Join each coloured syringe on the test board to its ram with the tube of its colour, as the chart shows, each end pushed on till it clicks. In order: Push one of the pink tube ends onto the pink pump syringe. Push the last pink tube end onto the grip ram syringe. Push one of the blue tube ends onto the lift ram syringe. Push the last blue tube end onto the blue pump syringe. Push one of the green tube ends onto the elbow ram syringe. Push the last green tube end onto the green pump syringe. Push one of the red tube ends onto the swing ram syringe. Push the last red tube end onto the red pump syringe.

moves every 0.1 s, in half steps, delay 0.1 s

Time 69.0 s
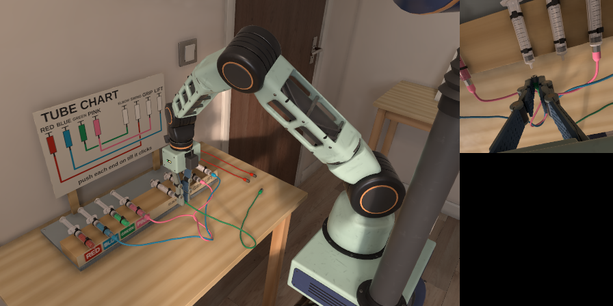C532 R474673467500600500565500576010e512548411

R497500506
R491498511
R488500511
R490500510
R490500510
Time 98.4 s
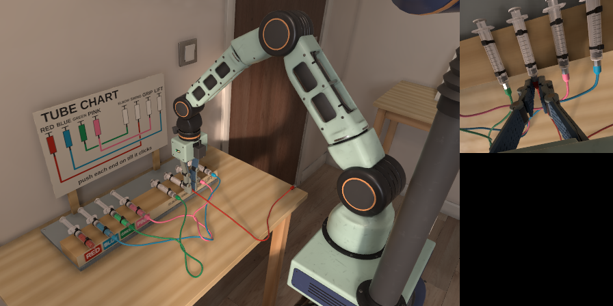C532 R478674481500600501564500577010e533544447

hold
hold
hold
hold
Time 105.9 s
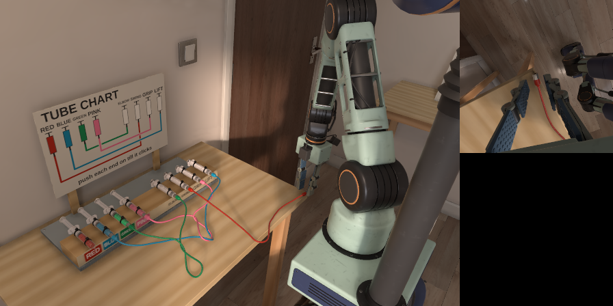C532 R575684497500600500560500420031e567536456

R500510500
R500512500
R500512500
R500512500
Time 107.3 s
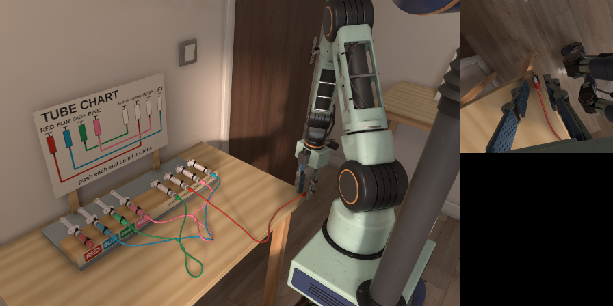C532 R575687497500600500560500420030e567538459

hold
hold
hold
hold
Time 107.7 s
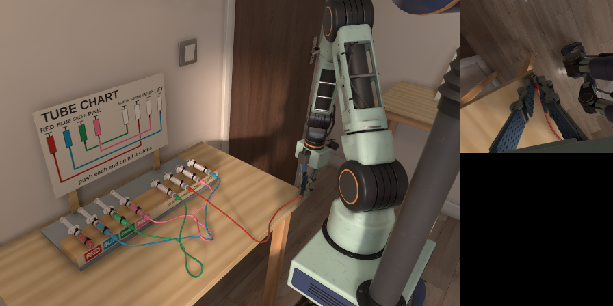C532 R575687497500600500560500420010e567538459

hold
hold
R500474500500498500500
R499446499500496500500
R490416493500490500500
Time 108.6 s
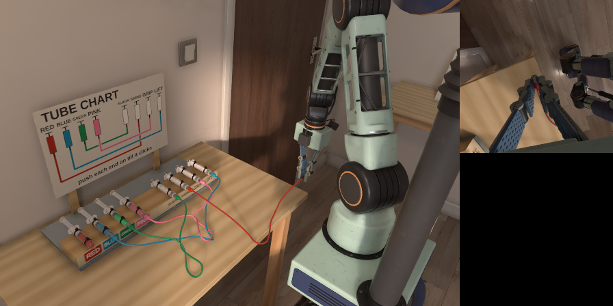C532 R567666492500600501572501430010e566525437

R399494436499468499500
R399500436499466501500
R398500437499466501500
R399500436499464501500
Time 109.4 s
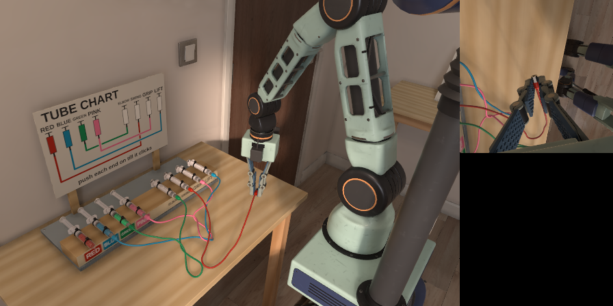C532 R523664465501600501597499475010e554523424

R401500437499460501500
R401500437499460501500
R398500437499458501500
R398500437500458503500
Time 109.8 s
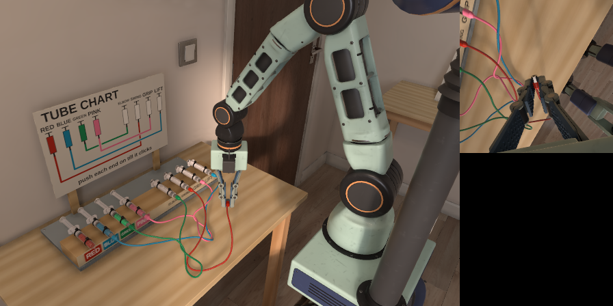C532 R501664451501600500600499506010e546526421

R398500437500460503500
R401500437499462501500
R401500437499462501500
R399500436499464501500
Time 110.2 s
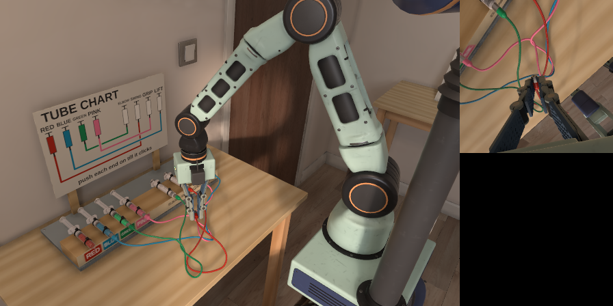C532 R479664437501600500593499536010e535531419

R399500436499466501500
R401500437499466501500
R399500439500468503500
R399500439500470503500
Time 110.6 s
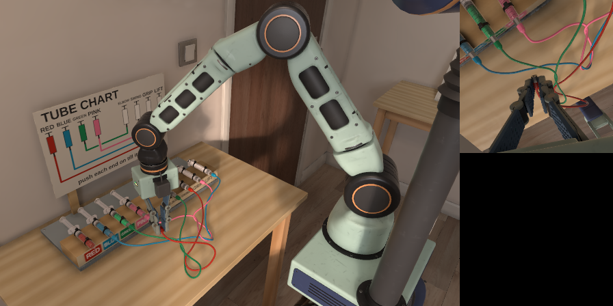C532 R457664423501600500581499559010e522539416

R399504441500474503500e442552492
R399518456499476501500
R403534474499480501500
R427542496500488503500
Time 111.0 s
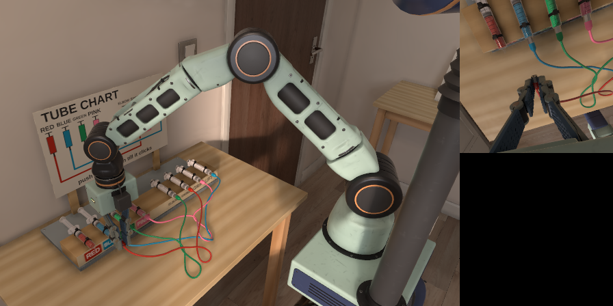C532 R436667412501600500568499573010e508553415

R455538510500494503500
R481522512
R496508507
hold
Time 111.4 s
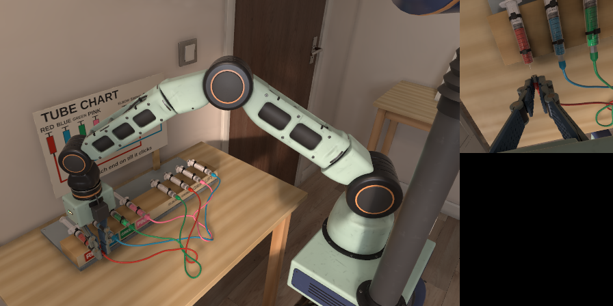C532 R427673413501600500565500576010e503560415

hold
hold
R496500501500498500500
R490502504
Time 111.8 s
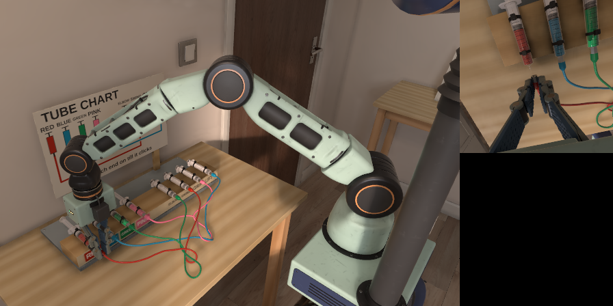C532 R427673413500600500564500577010e503560415

R489504505
R490502507
R489498508
R490500510
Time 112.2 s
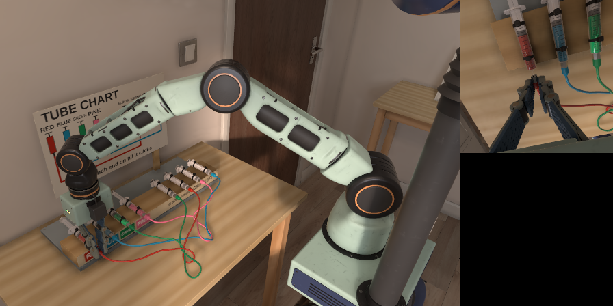C532 R424674415500600500564500577010e502563416

R493500507
hold
hold
hold
R491500508
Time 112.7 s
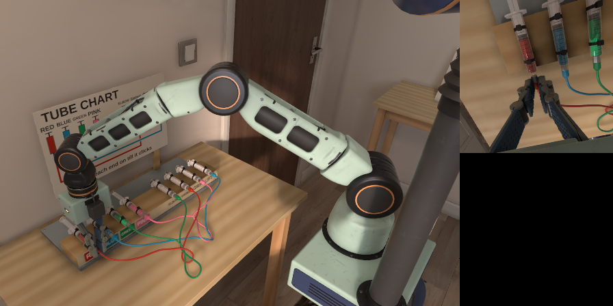C532 R424674415501600500564500577010e501564416

R484500512
R481500515
R480500517
hold
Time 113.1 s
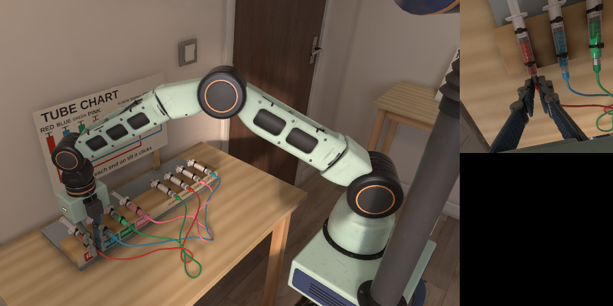C532 R422674416502600499564499577010e500566417

hold
R496500504
R501500499
R503500497
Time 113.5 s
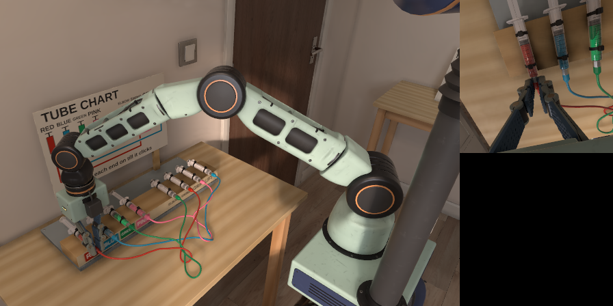C532 R422674416500600500564500577010e501565417

hold
hold
R503500500500500500521
hold
hold
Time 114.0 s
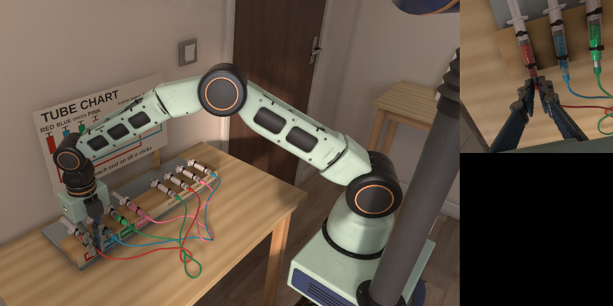C532 R423674416500600500564500577014e501564416

hold
hold
hold
R500488497
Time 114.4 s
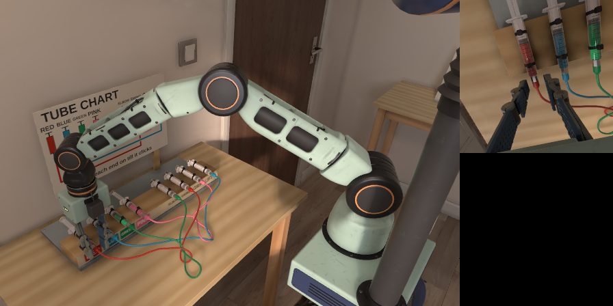C532 R423674416500600500564500577031e501564416

R501468496
R507440493500500500538
R516418488
R526406478
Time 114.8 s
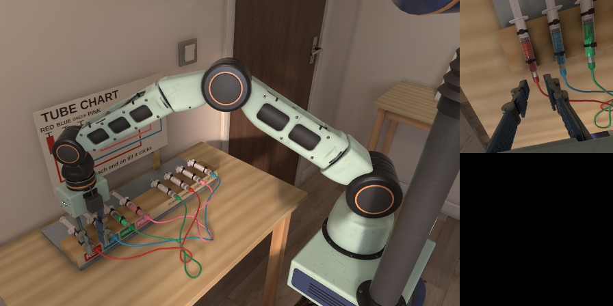C532 R424665415500600500564500577035e505557415

R537408470
R536424471
R527444476
R517468486
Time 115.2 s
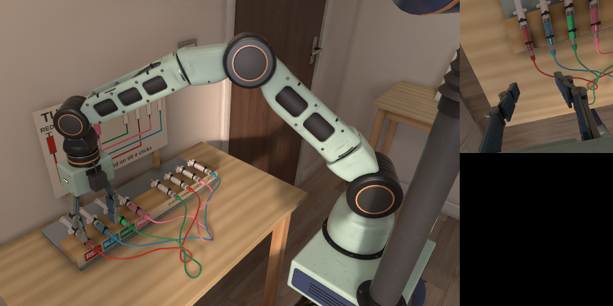C532 R431646409499600500564500577069e514545412

R509488495
hold
hold
R499500501
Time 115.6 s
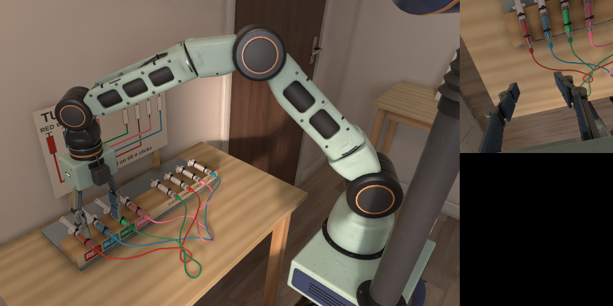C532 R432644408500600500564500577069e515544412

hold
hold
hold
hold
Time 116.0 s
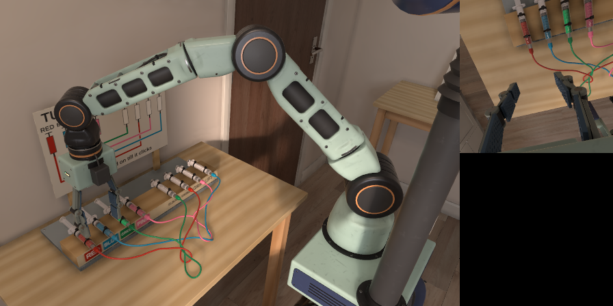C532 R432644408500600500564500577069e515545412

hold
hold
hold
hold
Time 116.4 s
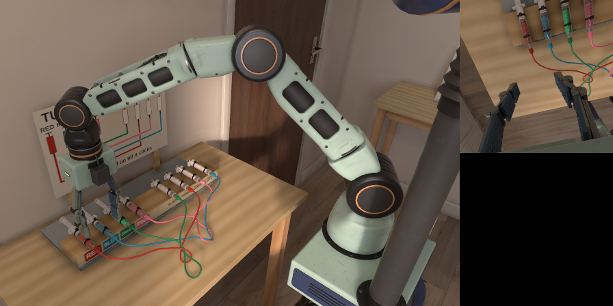C532 R432644408500600500564500577069e515545412

hold
hold
hold
hold
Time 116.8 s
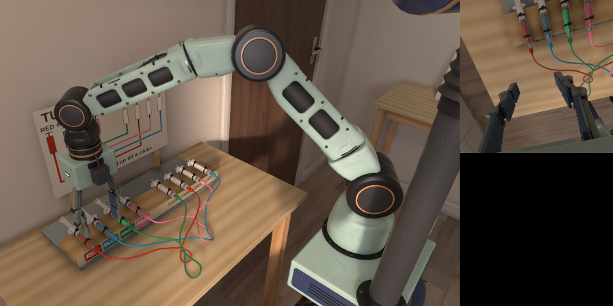C532 R432644408500600500564500577069e515545412

done
